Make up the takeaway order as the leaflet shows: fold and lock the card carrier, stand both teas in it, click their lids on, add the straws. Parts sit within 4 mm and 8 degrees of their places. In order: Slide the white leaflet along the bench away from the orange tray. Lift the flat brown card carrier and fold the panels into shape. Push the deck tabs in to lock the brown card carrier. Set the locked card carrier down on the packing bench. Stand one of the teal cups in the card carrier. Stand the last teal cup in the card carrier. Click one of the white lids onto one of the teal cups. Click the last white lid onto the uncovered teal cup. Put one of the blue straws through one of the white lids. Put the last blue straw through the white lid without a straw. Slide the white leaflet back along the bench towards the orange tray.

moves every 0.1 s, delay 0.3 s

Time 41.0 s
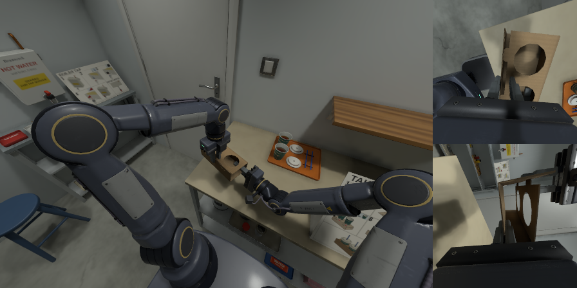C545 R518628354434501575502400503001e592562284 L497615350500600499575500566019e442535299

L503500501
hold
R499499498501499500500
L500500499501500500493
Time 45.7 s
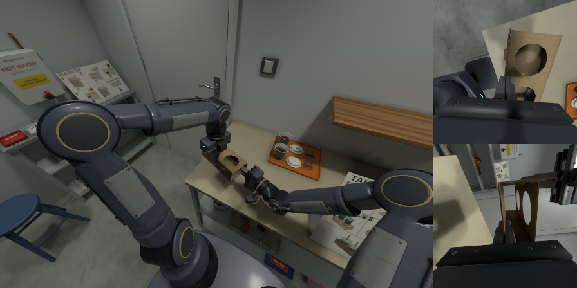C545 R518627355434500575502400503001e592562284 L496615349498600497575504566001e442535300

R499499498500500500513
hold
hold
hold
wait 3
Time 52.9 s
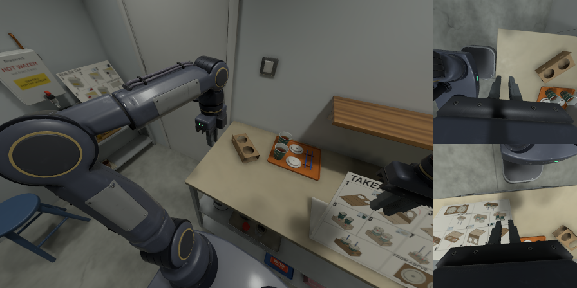C545 R597586289500600500412500548014e579534213 L494587345500600500548500588016e440533289

B495495464
B493493452
B492492441
B490491432
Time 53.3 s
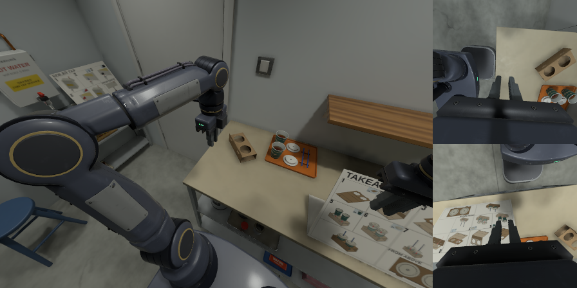C545 R597586289500600500412500548014e579534213 L494587345500600500548500588016e440533289

B489490425
B489490423
B489490421
B490490425
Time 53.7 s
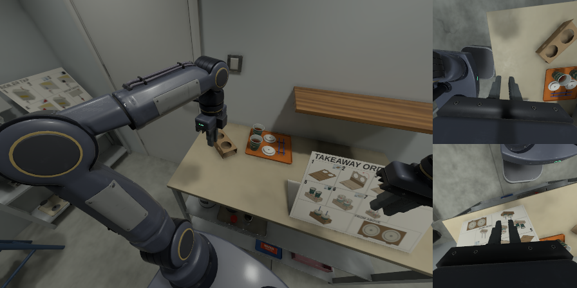C545 R597586289500600500412500548014e579534213 L494587345500600500548500588016e440533289

B490491431
B492492442
B493494452
B495495465
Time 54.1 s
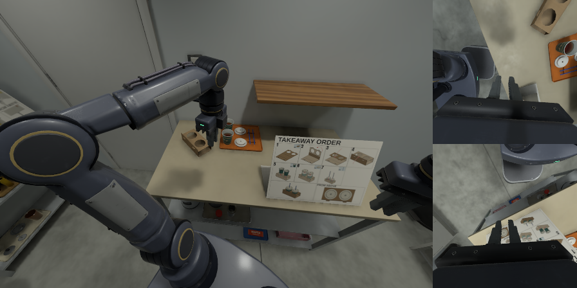C544 R597586289500600500412500548014e579534213 L494587346500600500548500588016e440534289

B497497480
B500498489
B501499482
B502498466
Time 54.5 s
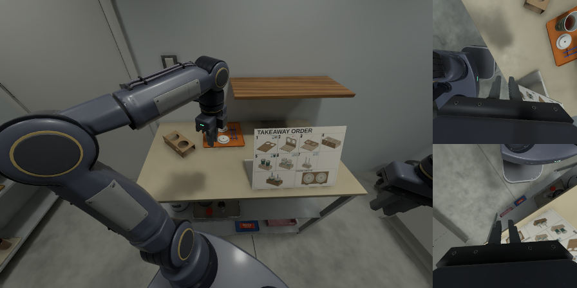C544 R597586289500600500412500548014e579534214 L494587346500600500548500588016e440534289

B503496449
B504494440
B504494441
B503496450
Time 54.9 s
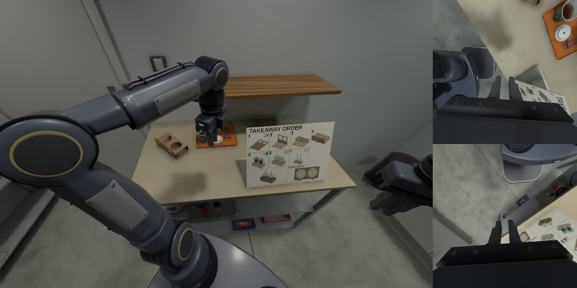C545 R597586289500600500412500548014e579534213 L494587346500600500548500588016e440533289

B502498467
hold
hold
hold
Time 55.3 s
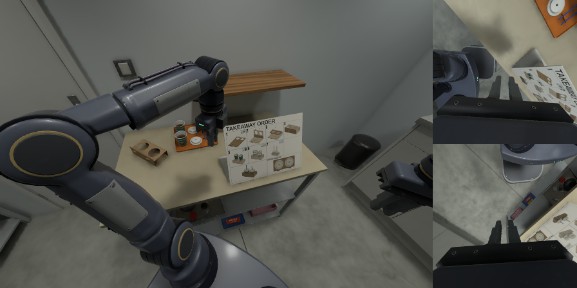C545 R597586289500600500412500548014e579534214 L494587345500600500548500588016e439534289

hold
hold
L493504508500496500540
L485510518500492500540
L477516529500487500540
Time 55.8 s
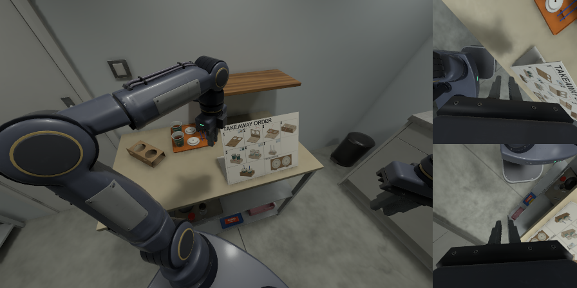C545 R597586289500600500412500548014e579534213 L494587346500600500548500588016e440533289

L473519535500484500540
L471520538500482500540
L470520539501482500540
L469521539501482500536
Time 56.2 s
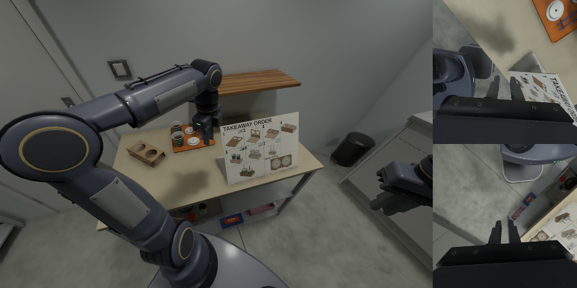C545 R597586289500600500412500548014e579534213 L487591354500600500536500593037e440534293

L470521539500483500500
L470521540500482500500
L470520539501482500500
L469520539501482500500
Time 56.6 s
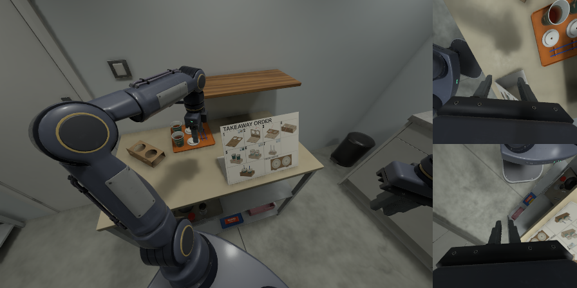C545 R597586289500600500412500548014e579534213 L475600370500600500511500599056e441536302

L470521539501483500500
L471521539500483501500
L470521539500482501500
L470521540501482500500
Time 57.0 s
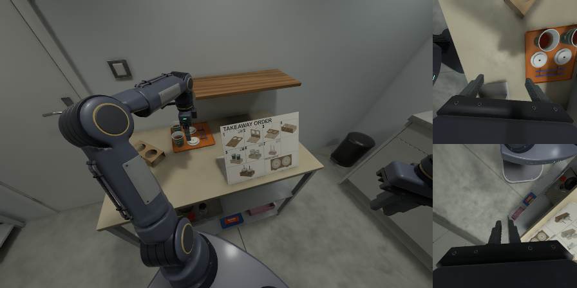C545 R597586289500600500412500548014e579534213 L462609387501600500485500599092e441541314

L471520538501483500500
L471520538501482500500
L472519537500483500500
L477515529501487500500
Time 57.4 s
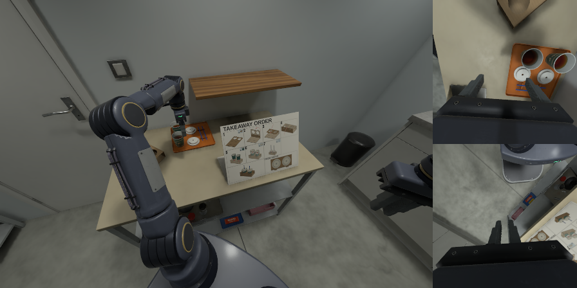C545 R597586289500600500412500548014e579534213 L450618403500600500461500592092e441551328

L483512521501490501500
L492505510
L498501503500498500500
hold
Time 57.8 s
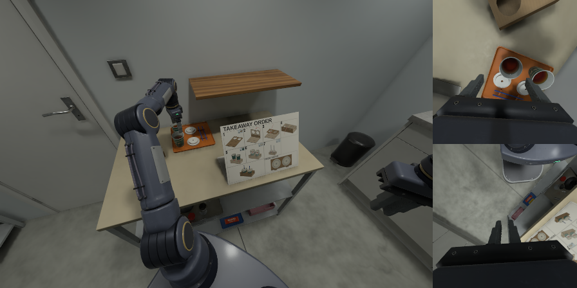C545 R597586289500600500412500548014e579534213 L439626417500600500442500582092e441562339

L500499499
hold
hold
hold
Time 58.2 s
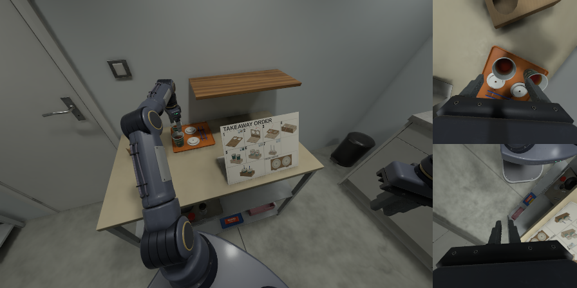C545 R597586289500600500412500548014e579534213 L438627419500600500440500580092e441564341

hold
hold
L501498499
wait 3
L500509498
L500519497
L500527497
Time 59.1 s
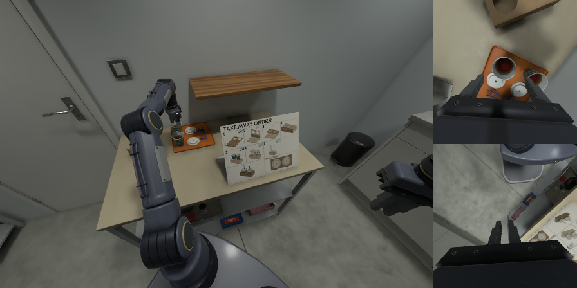C545 R597586289500600500412500548014e579534213 L438627419500600500440500580092e442564341

L501529497
L501527497e494506502
L500522498
L499517499
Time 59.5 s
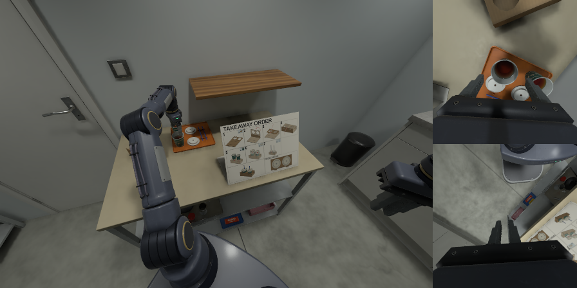C545 R597586289500600500412500548014e579534213 L438638418500600500440500580092e440565341

L501515499
L501509498
L500503499
hold
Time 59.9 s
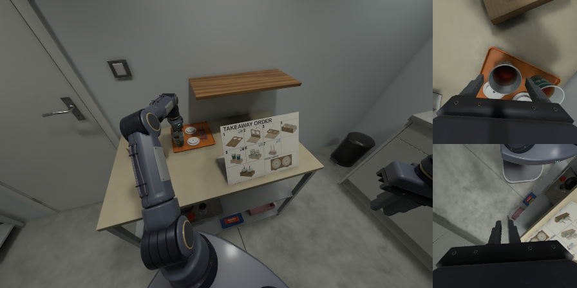C545 R597586289500600500412500548014e579534213 L438645418500600500440500580092e439567342

L500499499500500500468
hold
hold
hold
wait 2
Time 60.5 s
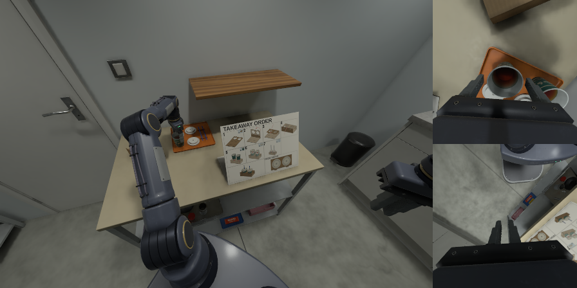C545 R597586289500600500412500548014e579534213 L438646418500600500440500580092e439567342

hold
hold
hold
hold
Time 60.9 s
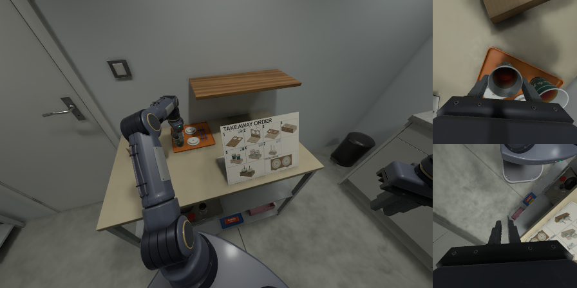C545 R597586289500600500412500548014e579534213 L438646418500600500440500580067e439567342

hold
L498489498
L494477497
L487465495
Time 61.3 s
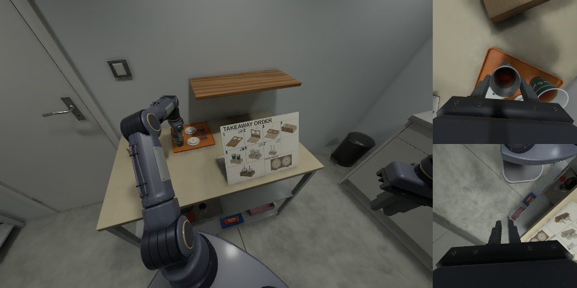C545 R597586289500600500412500548014e579534213 L438646418500600500440500580063e439567342

L480462492
L472462490
L466466488
L460476486
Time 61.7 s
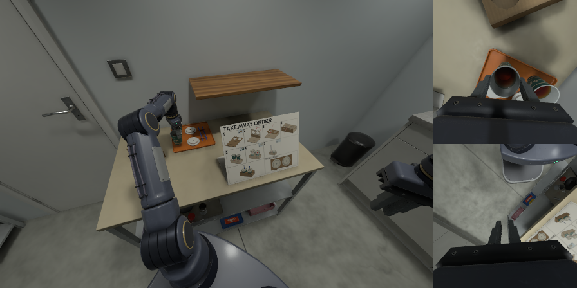C545 R597586289500600500412500548014e579534213 L433634416500600500440500580062e438564339

L456486485
L454494484
L453497484
L452499483
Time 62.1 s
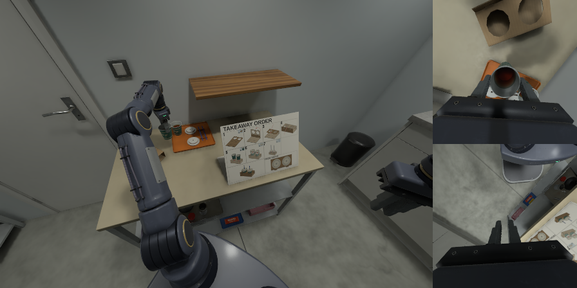C545 R597586289500600500412500548014e579534213 L420625412500600500440500580062e433561334

L453501483
L455504484
L459506485
L467507488
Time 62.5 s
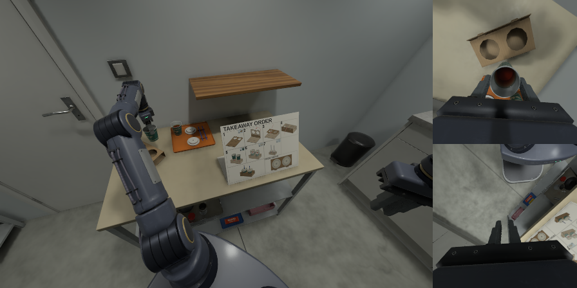C545 R597586289500600500412500548014e579534213 L401624405500600500440500580062e426563331

L477505491
L488502495
hold
hold
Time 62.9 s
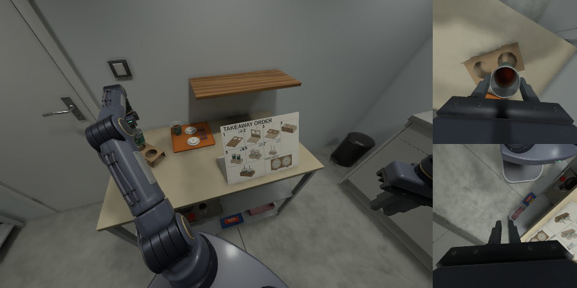C545 R597586289500600500412500548014e579534213 L385627400501600500440501580062e421566331

hold
hold
hold
hold
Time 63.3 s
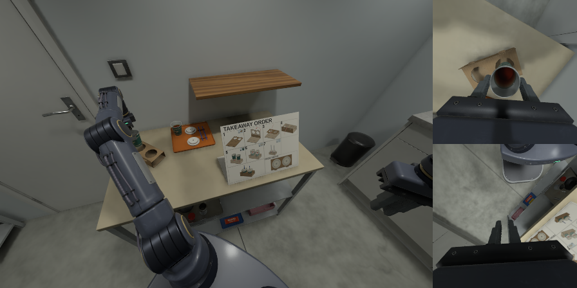C545 R597586289500600500412500548014e579534213 L383628399500600500440500580062e420567331

L500508498
L501518498
L501525498
L501525499
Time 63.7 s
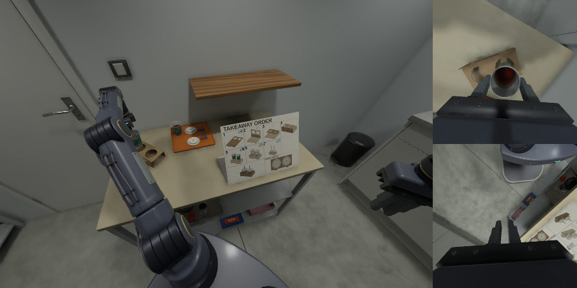C545 R597586289500600500412500548014e579534213 L383628399500600500440500580062e420567330

L500525499
L500523499
L500518499
L501513499500500500526
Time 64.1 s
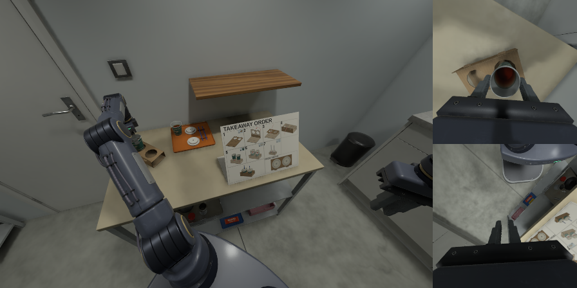C545 R597586289500600500412500548014e579534213 L383639399500600499440501580062e419569331

L501506499
hold
hold
hold
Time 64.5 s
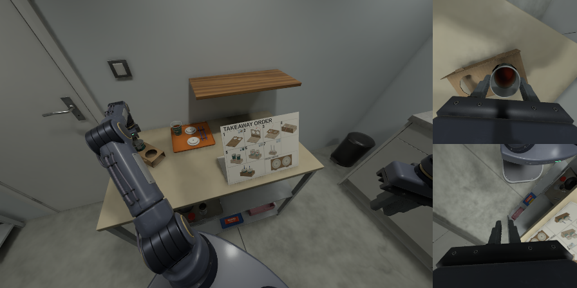C545 R597586289500600500412500548014e579534213 L384646399500600499440501580062e418570332

L500499498
hold
hold
hold
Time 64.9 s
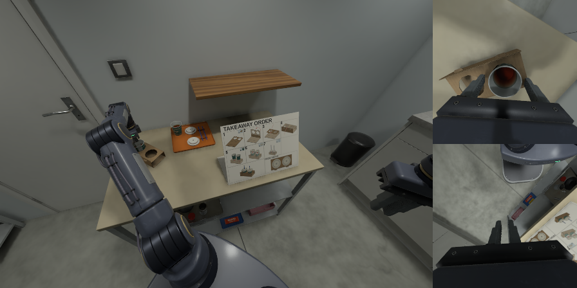C545 R597586289500600500412500548014e579534213 L384646399500600499440501580088e418570332

L501487499
L502476500501500500504
L508471506503498498500
L516475512505495496500
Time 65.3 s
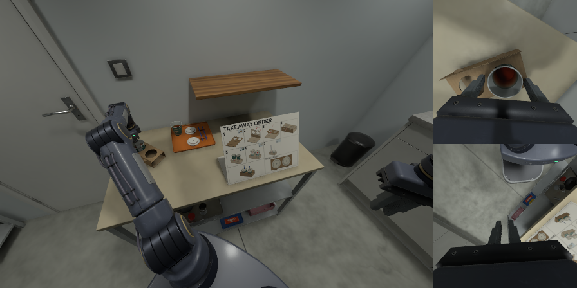C545 R597586289500600500412500548014e579534213 L383646399500600499440501580088e419570332

L525482521507491494500
L533488528509489493500
L536493530510488492500
L537493531511488492500
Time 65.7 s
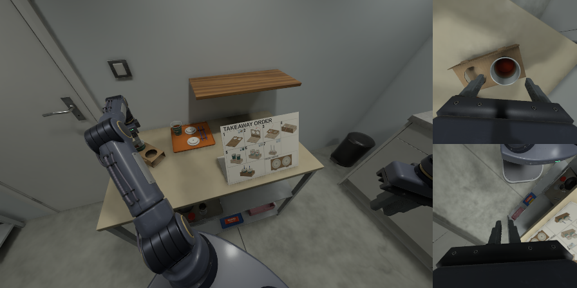C545 R597586289500600500412500548014e579534213 L388636403504600504436499577092e421567331

L535493530511488492500
L537493532511488491500
L535493530511488491500
L536492531511488492500
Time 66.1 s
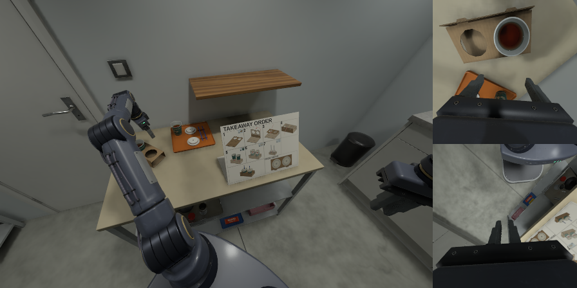C545 R597586289500600500412500548014e579534213 L402633416512597520423496564092e424566332

L534492529510488492500e505498502
L533492528510489492500
L525494522508491494500
L519494517507494496500
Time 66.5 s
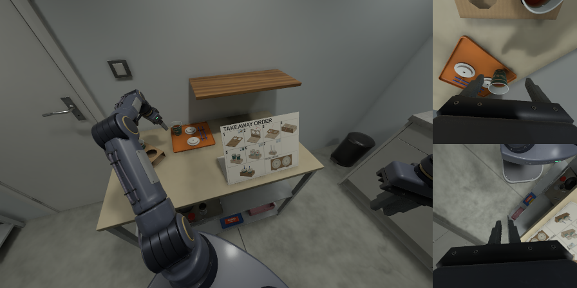C545 R597586289500600500412500548014e579534213 L418630431519590539412498548092e426565333

L511497509504497498500
L504498502
hold
hold
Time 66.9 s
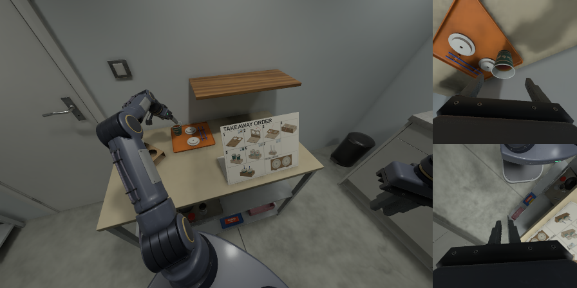C545 R597586289500600500412500548014e579534213 L426629439520585548408500539092e428565334

hold
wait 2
L502507503
L505516508
L507524512
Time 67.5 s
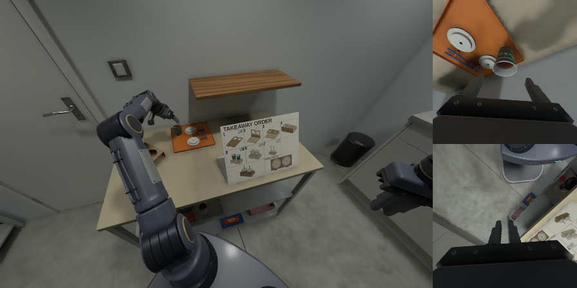C545 R597586289500600500412500548014e579534213 L426629439520585549408500539092e428564334

L507525513
L506523512
L505518510
L504514508
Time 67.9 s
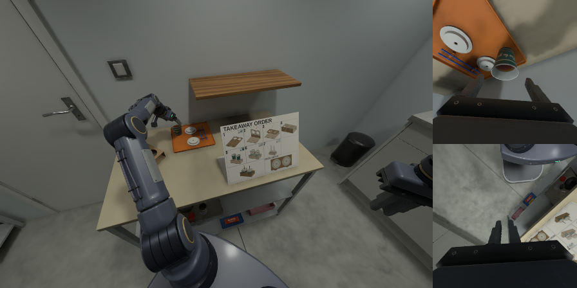C545 R597586289500600500412500548014e579534213 L429639444521585549408500539092e429570339

L504513506
L503507504
hold
L500498499
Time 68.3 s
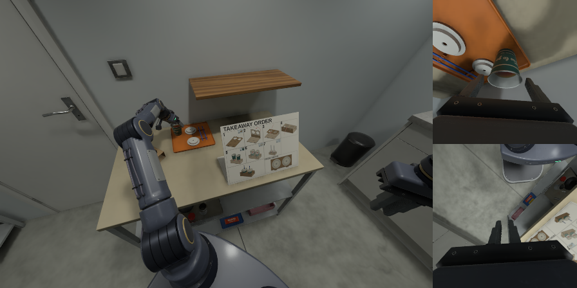C545 R597586289500600500412500548014e579534213 L430645447520585549408500539092e430576343

L499498498500500500468
hold
hold
L501499499
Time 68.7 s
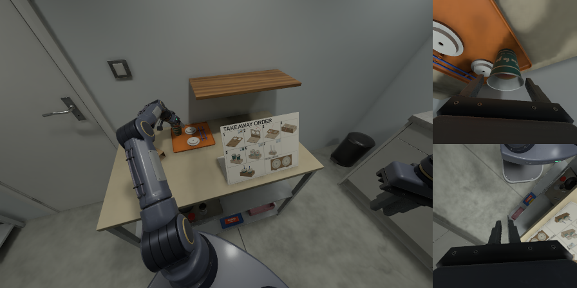C545 R597586289500600500412500548014e579534213 L430645448520585549408500539092e430577344

hold
hold
hold
hold
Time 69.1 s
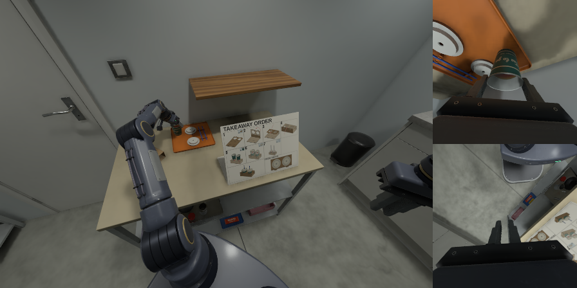C545 R597586289500600500412500548014e579534213 L430645448520585549408500539070e430577344

hold
hold
hold
L499488497500499500500
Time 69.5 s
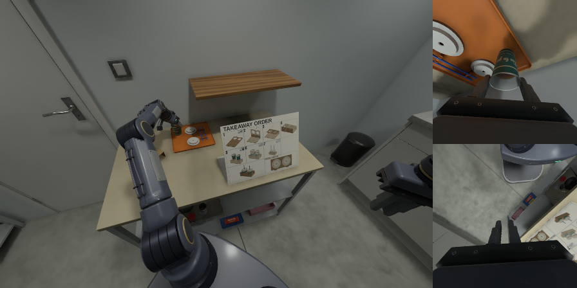C545 R597586289500600500412500548014e579534213 L430645448520585549408500539063e430577344

L497476493500497500500
L493463485501494500500
L489460476500491500500
L484459468500489500500
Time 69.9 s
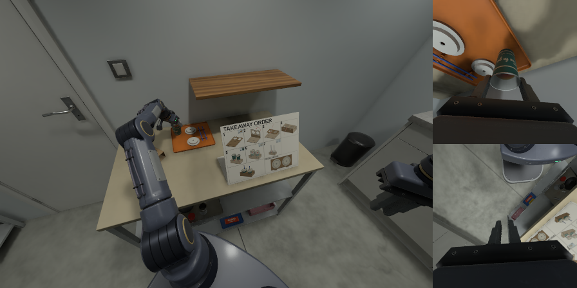C545 R597586289500600500412500548014e579534213 L430640446519585549407500537062e430574342

L483466463500489500500
L480477457500488500500
L479487453500488500500
L478495452500489500500
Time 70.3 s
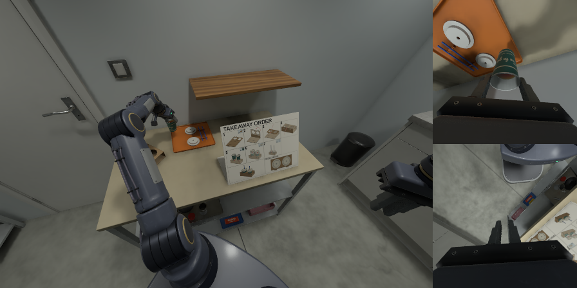C545 R597586289500600500412500548014e579534213 L423625433511585552402500522062e430558330

L477497452500489500500
L478500452499490500500
L478501451499490500500
L478504452500490500500
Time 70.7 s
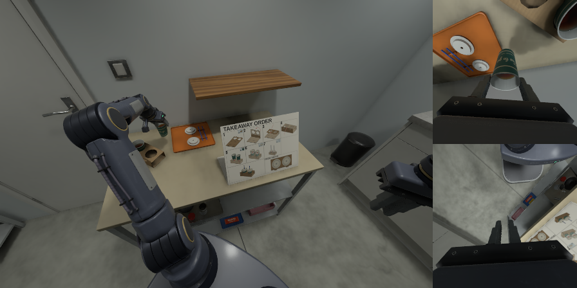C545 R597586289500600500412500548014e579534213 L415623416504585553400500508062e431546314

L479506455500490500500
L484507465500492500500
L489505475500494500500
L494503486
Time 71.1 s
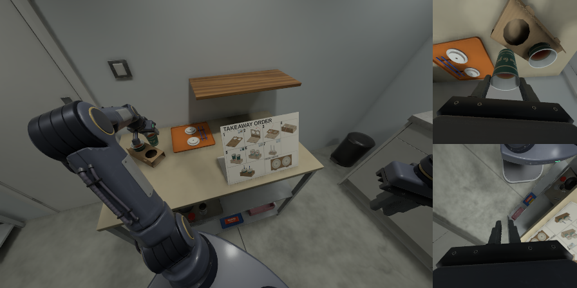C545 R597586289500600500412500548014e579534213 L407625397496585553400500493062e434539302

hold
L500499499499500500500
hold
hold
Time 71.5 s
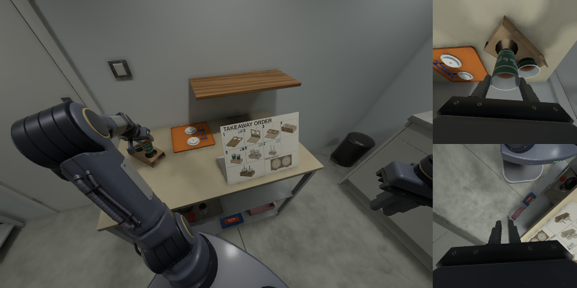C545 R597586289500600500412500548014e579534213 L404627391493585553401500488062e436537298

hold
hold
L500508499
L500518499
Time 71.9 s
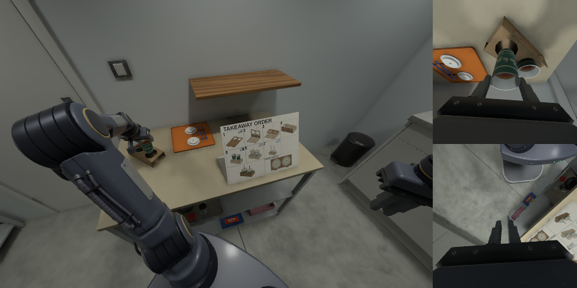C545 R597586289500600500412500548014e579534213 L404627391493585552401500487062e436537299

L500525498
L500526498
L500526499
L500525499
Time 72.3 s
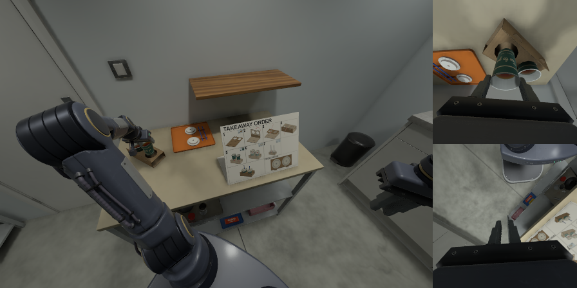C545 R597586289500600500412500548014e579534213 L404634391493585552401500488062e434539301

L501519499
L501513499501500500526
hold
hold
